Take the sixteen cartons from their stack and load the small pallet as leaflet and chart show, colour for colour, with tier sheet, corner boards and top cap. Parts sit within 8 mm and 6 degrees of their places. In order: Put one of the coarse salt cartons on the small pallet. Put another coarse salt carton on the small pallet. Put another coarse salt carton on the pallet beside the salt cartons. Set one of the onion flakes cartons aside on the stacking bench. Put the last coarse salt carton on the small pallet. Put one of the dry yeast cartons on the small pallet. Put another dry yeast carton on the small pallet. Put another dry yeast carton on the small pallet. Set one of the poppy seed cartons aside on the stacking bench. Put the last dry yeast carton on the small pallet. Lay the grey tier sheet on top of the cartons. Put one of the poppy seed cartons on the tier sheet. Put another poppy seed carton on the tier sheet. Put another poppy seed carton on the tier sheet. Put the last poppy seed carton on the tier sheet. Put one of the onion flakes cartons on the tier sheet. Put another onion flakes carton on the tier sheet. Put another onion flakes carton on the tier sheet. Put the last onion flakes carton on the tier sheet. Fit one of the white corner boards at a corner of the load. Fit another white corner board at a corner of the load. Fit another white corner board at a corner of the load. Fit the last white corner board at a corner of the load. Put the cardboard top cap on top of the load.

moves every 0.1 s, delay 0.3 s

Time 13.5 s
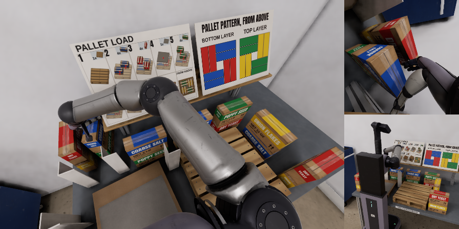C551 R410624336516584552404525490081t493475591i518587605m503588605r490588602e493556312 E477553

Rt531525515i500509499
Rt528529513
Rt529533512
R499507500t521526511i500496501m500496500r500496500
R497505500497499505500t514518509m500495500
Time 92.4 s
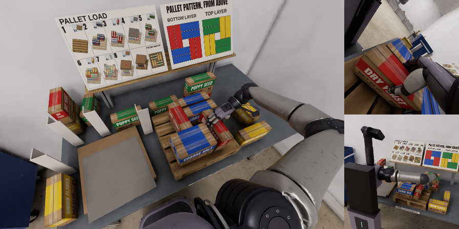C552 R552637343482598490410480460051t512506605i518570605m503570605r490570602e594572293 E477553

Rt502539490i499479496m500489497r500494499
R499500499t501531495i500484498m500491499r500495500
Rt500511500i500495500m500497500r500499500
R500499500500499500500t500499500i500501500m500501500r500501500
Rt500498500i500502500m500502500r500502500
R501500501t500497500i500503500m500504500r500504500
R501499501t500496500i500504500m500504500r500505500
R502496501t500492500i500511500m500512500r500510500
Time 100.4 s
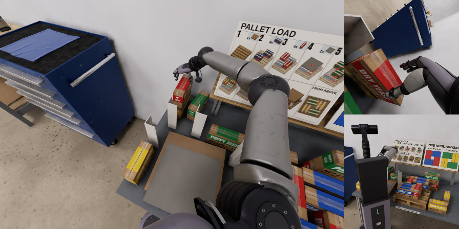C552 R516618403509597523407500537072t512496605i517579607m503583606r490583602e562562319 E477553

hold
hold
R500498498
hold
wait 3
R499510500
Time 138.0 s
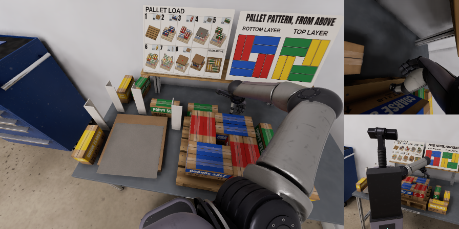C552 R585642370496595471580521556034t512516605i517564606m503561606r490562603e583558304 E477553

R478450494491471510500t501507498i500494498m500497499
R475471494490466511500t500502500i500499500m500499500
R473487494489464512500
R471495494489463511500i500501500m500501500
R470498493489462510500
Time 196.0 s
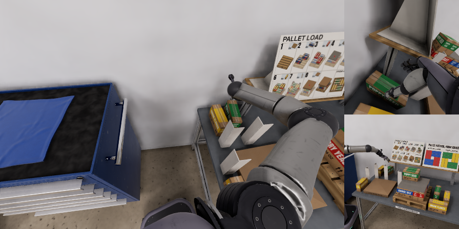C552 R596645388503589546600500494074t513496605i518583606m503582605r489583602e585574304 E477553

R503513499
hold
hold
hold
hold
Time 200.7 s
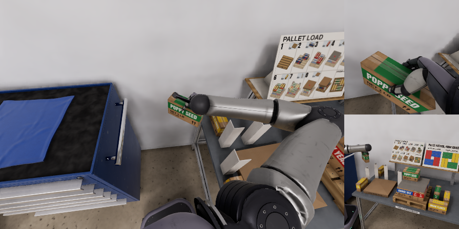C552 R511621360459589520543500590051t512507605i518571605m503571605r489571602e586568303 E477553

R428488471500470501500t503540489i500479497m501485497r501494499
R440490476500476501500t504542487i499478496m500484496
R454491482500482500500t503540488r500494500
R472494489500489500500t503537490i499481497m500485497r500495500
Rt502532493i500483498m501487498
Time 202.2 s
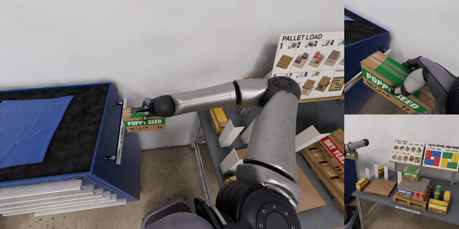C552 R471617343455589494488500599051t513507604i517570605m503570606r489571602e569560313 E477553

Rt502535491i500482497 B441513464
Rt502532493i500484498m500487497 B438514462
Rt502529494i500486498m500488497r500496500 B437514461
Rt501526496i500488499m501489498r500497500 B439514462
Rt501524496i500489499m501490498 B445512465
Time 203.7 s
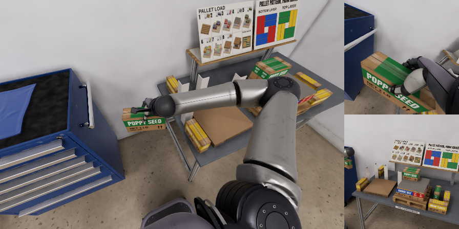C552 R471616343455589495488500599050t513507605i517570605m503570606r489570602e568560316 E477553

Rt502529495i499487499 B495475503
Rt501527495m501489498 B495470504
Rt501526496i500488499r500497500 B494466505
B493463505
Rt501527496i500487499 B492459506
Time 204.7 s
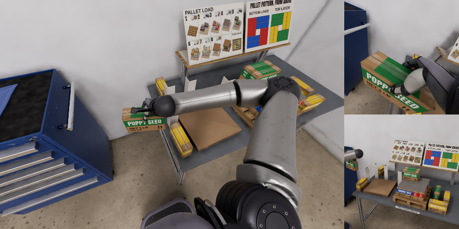C552 R471616344455589495488500599051t513507605i517570606m503570606r489571602e570560317 E477553

Rt502537490i500481497 B488440508
Rt502535491i500482497r500495500 B488437508
Rt502533492i499484498m500487497r500496500 B488435509
Rt501530493i499485498m500488497 B487432509
Rt501528495i500487499 B487431509
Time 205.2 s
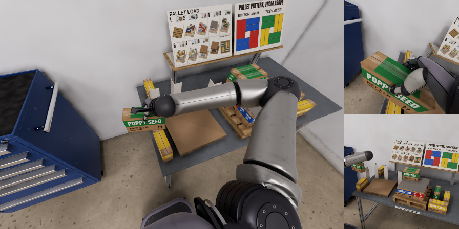C552 R470616344454589495488500599050t513507605i518570605m504570606r490571602e570560317 E477553

Rt501526496m500489498r500497500 B487429510
Rt501525496i500488499 B487428510
Rm501490498 B486427510
Rt501527496 B486426510
Rt501531494i500486498m501488497r500496500 B486425510
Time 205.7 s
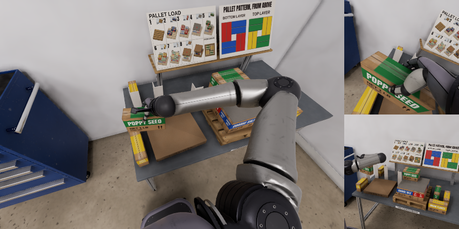C552 R470616344454589495488500599051t513507605i518570606m503570605r489571602e571560318 E477553

Rt502535492i500483498m500487497 B486425510
Rt502536491i500482497 B486425510
B486426510
Rt502535492i499483498 B486426510
Rt502533493i499484498 B486427510
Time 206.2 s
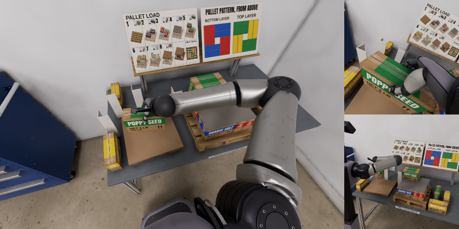C552 R470616344454589495488500599050t513507605i518570606m503570605r489571602e570560318 E477553

Rt502531493i500485498m501488497 B486427510
Rt502530494i500486498 B487429510
Rt502529495m501489498 B487430509
Rt502528495i500487499 B487432509
Rt501527495 B487434509
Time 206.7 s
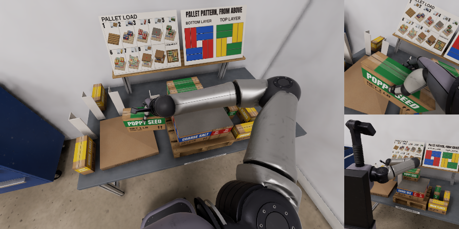C552 R470616343454589495488500599050t513507605i518570605m503570605r489570602e570560318 E477553

Ri500488499r501497499 B488437509
Rt501528495i500486499 B489439508
Rt502530494i500485498m500488497 B489442508
B489445508
B490448507
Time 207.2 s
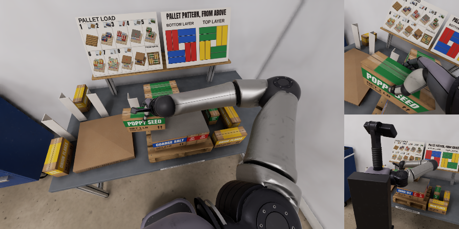C552 R470616343454589495488500599051t513507605i518570606m503570606r489571602e569560317 E477553

B491451506
B491454506
B492458506
B493462505
B493466505
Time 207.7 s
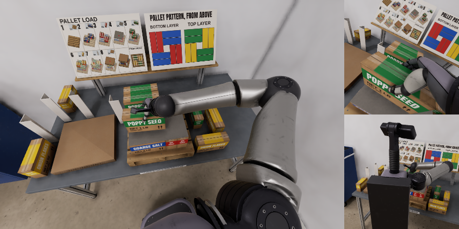C552 R470616343454589495488500599050t513507605i518570606m503570605r490571602e569560317 E477553

B494469504
B495473503
B496478503
B496483503
B497487502
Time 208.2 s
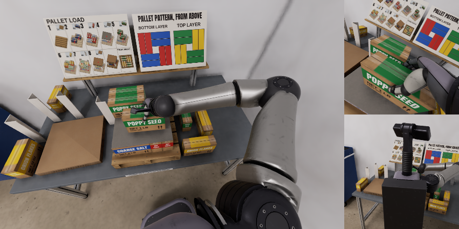C552 R470616343454589495488500599050t513507605i518570606m503570605r490571602e568560317 E477553

B498491501
hold
hold
hold
R495503502500498500500
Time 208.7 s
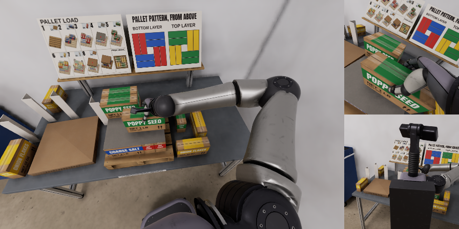C552 R470616343454589495488500599050t513507605i518570606m503570605r490571602e566560317 E477553

R493508506500496501500
R493515506
R495519503
R498519500
R499515499
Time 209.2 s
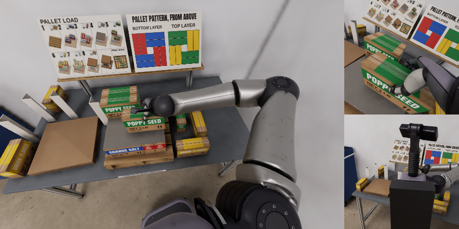C552 R469618345454589493486500599050t513507605i518570606m503570605r490571602e565561317 E477553

hold
R500503499
hold
hold
hold
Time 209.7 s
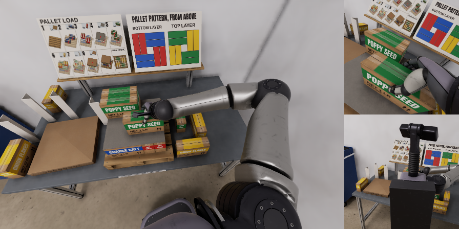C552 R468625345454588493485500599050t513507605i518570606m503570605r490571602e564564318 E477553

hold
hold
R500499498
R501499498
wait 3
R500499499t501515499i499493500m501494499r500498500
R500498499t499500500i499500500m500499500r499500500
R500495500t500499500i500501500m500501500r500502500
R500489500t500498500i501503500m499503500r500503500
R501476500500499500500t500497500i501504500m500504500r501504500
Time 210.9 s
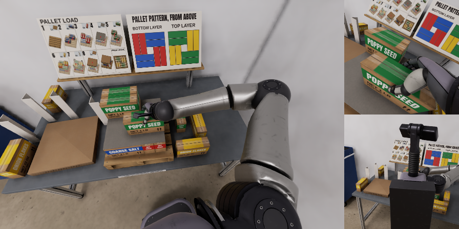C552 R469625345454588493484500599052t513506605i518571606m503571605r489571602e565564318 E477553

R503466502502497499500t500493500i500507500m500507500r500507500
R510466509505489496500t500490499i499510500m500510500r500510500
R518474517508481493500t500494500i499507500m500507500r500507500
R526484525512473491500
R530492530514469490500m501501500
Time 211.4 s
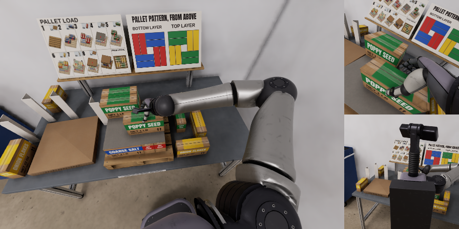C552 R470616347455589493481498598069t513498604i518580606m503579606r490579602e567560317 E477553

R532495532515466489500t500501500e520500487
R533497533516465489500
R534498533516465489500
R534498533517465488500
R534498532517465488500
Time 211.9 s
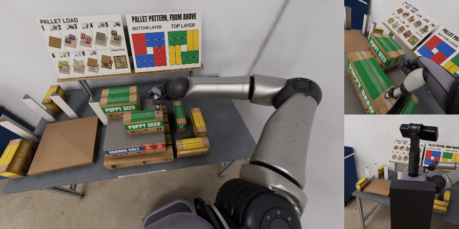C552 R482613358471596494442488581074t513496604i517583606m504582606r490583602e575558311 E477553

R534499531516464488500
R534499531516464489500
R534502531516464489500
R534511531516464489500
R533523530516465489500
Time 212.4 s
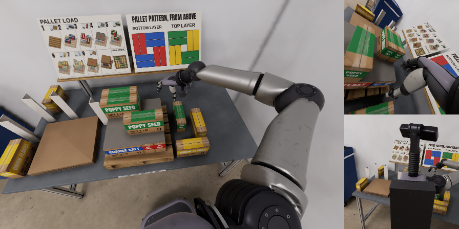C552 R497613372488599505410487541074t513496604i517583606m504583606r490583602e576562311 E477553

R529542526514469490500
R524559521512475491500
R517571514508483494500e482532510
R510575508505490496500e482535509
R505576503503495498500e482538507
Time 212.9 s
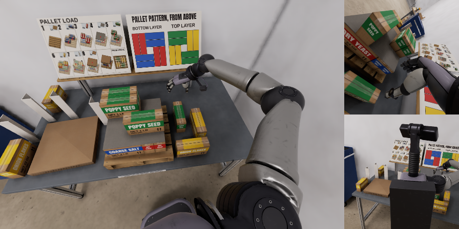C552 R510624384496598521400496496074t513496604i517583606m504583606r490583602e571568315 E477553

R502573500
R501562499
R500548498
R500529499
hold
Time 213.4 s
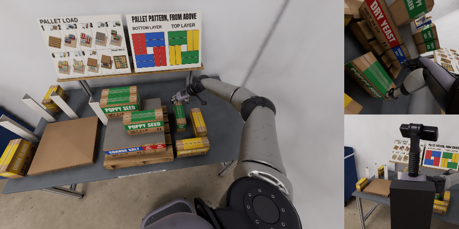C552 R512654386497597525401500487074t513496604i517583606m504583606r490583602e563583318 E477553

R500505499
hold
hold
hold
hold
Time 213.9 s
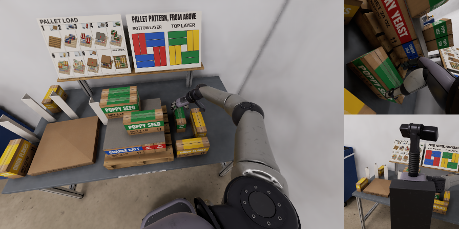C552 R513661386497597525401500487074t513496604i517583606m504583606r490583602e560587319 E477553

hold
R499498499
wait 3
R497509500
R495520501500499500500
R495528502
R497528503
R498520501
R499511500
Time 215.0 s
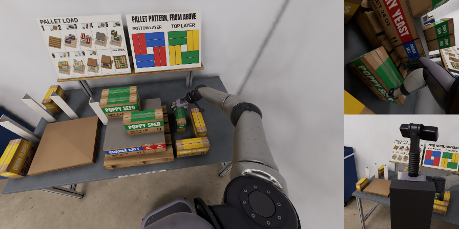C552 R512665387497597525401500486074t513496604i517583606m504583606r490583602e556590319 E477553

hold
hold
hold
R500499499
Rt500509500i500493500m500492500r500491500
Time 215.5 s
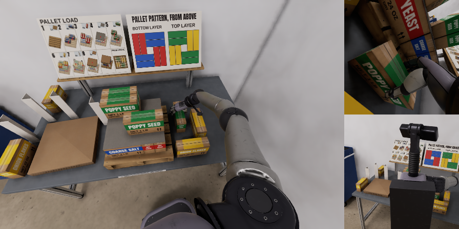C552 R511671388497597525401500486074t513496604i517583606m504583606r490583602e551594319 E477553

R501501500t500513500i500489500m500489500r500487500
Rt500512500i500490500m500489500r500488500
Rt500505500i500491500r500495500
R500500500t500498500i500497500m500498500r499500500
Rt500508500i500499500r500499500
Rt501525497i500491499m500494499r500497500
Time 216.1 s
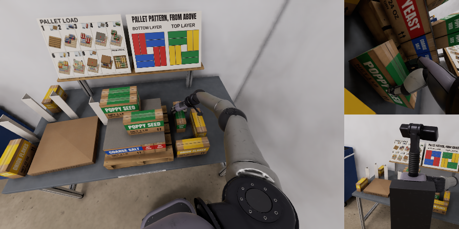C552 R511672388497597525401500486054t513505605i517572606m504572606r490571602e551595319 E477553

Rt502539491i500482498m500489498r500495500
R499492499t503540489i499479497m500487497r500493500
R499479499t503540488i499477496m500485497
R499458499
R500436499r501493499
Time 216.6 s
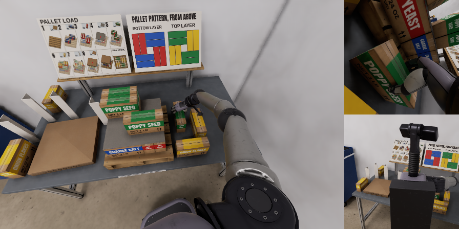C552 R512672388497597525401500486050t513509605i518571606m504572606r489572602e551595319 E477553

R500419498t500536490i500479497m500487498r501494499e535456497
R500411497t499531493i500482498m500488498
R499408498t498527494i500485498m501490498r501495500
R499407498t497523496i501487499m501492499r501496500
R499407496500499500500t496520497i501489499
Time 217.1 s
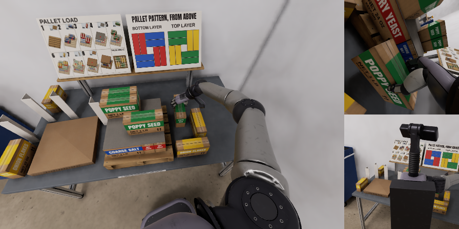C552 R511649388497597525401500486050t515509605i517571606m503571606r489570602e562580319 E477553

R498407494501498500500t496520497m500493499r500497500
R494410487501493500500t498523496i500488499m500492498
R487414477502485499500t500531493i499484498m500490498r500495500e502474496
R480426464502476498500t501539489i499480497m500487497r500494499e500477496
R474443454503469497500t502541488i499478496e499484497
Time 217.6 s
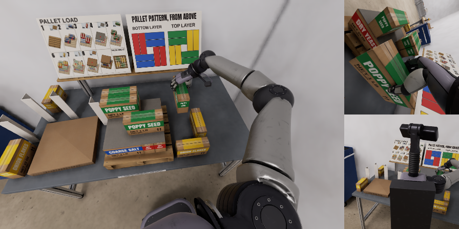C552 R511613387496596526401500484051t512507605i518571605m504571606r490571602e568565316 E477553

R470463447504464497500m500486497e497489500
R468480444504461497500t501538489i500479496m500487497e496494501
R467491443504460497500t501534491i500482497m501488497e494495502
R466496443504460497500t500529494i500485498m501490498r501495500
R466498442504460497500t499525496i500487499m500491499
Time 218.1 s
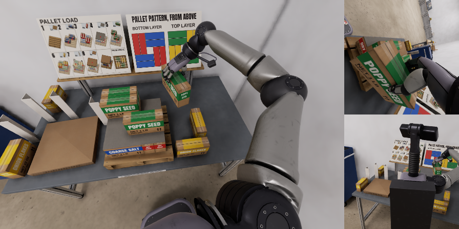C552 R501592370489596527416505446050t513508605i517571605m503571605r489571602e568558315 E477553

R466498442504460497500t499522497i500489500m500492499r500496500
R467498442504460497500t499520497i500490499
R467498443504460497500t499521497m500492499r500497500
R468498444504461496500t500530494i500484498m500490498r501495500
R469498446504462496500t501539489i499479497m500487497r501494499
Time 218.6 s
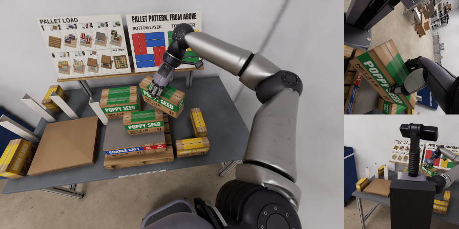C552 R488591348478595524457513411051t513507605i518571606m504571606r489571602e563556317 E477553

R472498453503467497500t502541488i499478496m500486497e471495508
R478498462503474498500t502542487i499477496m500485497
R485498474502482499500t502540488r500494500
R492498485t501537490i500479497m501486497
Rt500532493i500483498m501488498r500495500
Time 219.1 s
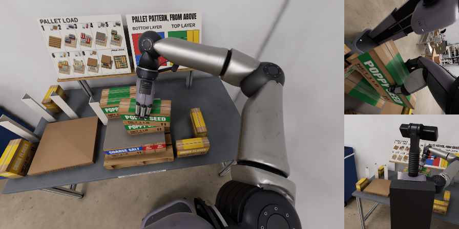C552 R476591328473595516505518402050t513508605i517571605m503571605r490571602e552553320 E477553

Rt499527495i500485499m501490499
Rt499523496i500488499m500491499r500496500
Rt498520497i500489499
Rm500491498r501497500
Rt499527495i500486498m500490498r501496500
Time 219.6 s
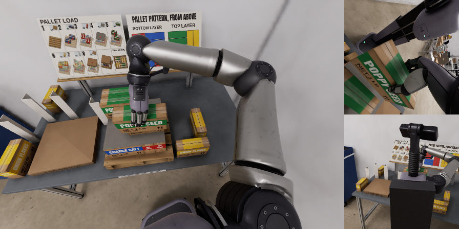C552 R474592324472595515514519403051t513508605i517571606m504571606r489571602e550553321 E477553

R499505498500500499500t501535491i500481497m500487497r501495499
R499516497501499498500t502540488i500478496m500486497r500494499
R499531497
R498544497502498498500
R499553497t501536490i499480497m501487497
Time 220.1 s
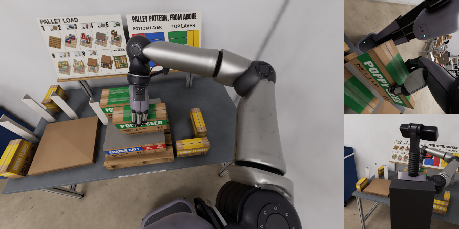C552 R474593324472595515514519403050t513508605i518570605m503571606r490571602e550553321 E477553

R499556498t500531493i499483498m501489498r500495500e498524505
R498553499t499526495i500486498m501490498r500496500
R496544502t499522496i500488499m500492498
R494533504t499519498i500490500m500492499r500497500
R493522504t499518498
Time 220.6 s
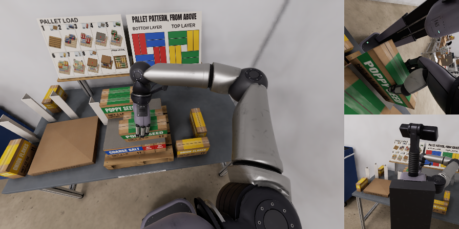C552 R473614324474595515516520403050t513508605i517571605m504571606r490571602e549561323 E477553

R495512503t499523497i500488499m500491499
R497505501t501533492i499482497m500488497r500495500
Rt502541488i499478496m500486497r501494499
Rt502542487i499477496m500485497
Rr501494499
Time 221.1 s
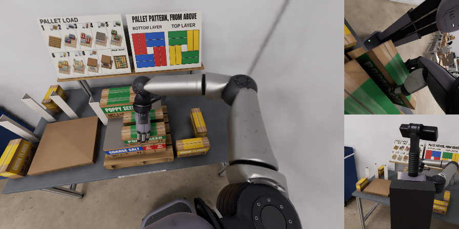C552 R471624326474595515516520403051t513507605i518570606m503571606r490571602e546565324 E477553

Rt502540488i500478496m501486497r500494500
R499499499t501530494i500484498m501490498r500495500
R499498499500501500500t500510500i500494500m500496500r500498500
R499496499t500499500i500501500m500501500r500501500
R499487497t499498500i500502500m500502500r500502500
R499476496t499498500i500503500m500503500r500504500
R500467494t499497500i500504500m500504500r500505500
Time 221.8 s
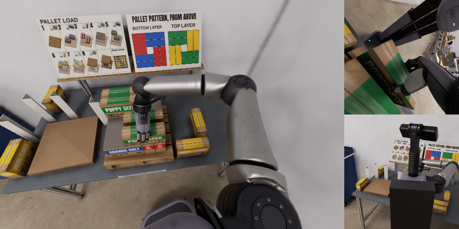C552 R471624326474595515516520403052t513506605i517571606m503571606r490571602e546565324 E477553

R500465494t500489499i500511500m500511500r500511500
R500473495i500509500m500509500r500509500
Rt500494500i500505500
Rt500499500
Rt500502501
